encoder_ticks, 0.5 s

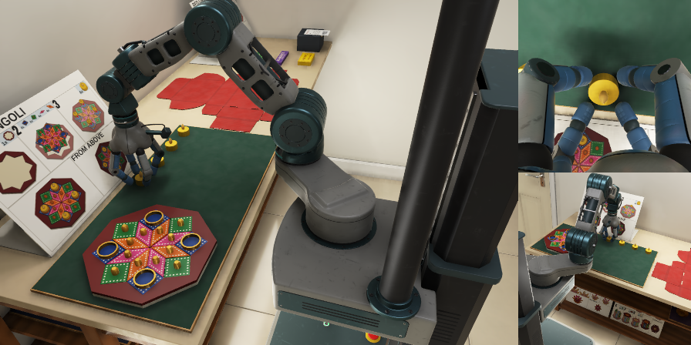R joints 45 -50 34 93 0 54 -50, 602 -82 36, 0 0 -100, 57 82 0, 45, tips 0 -32 157, 32 0 157, 0 32 157, -32 0 157. Torso joints 529. Base. Camera 7 636 665, 27 -76 -59, -95 -31 -4
2564,1479,2432,3102,2045,2659,1475,45,0,-32,157,32,0,157,0,32,157,-32,0,157,529,0,0,2048

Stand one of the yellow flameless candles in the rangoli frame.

2564,1478,2432,3102,2045,2658,1475,18,0,-24,157,23,0,157,0,24,157,-22,0,157,529,0,0,2048
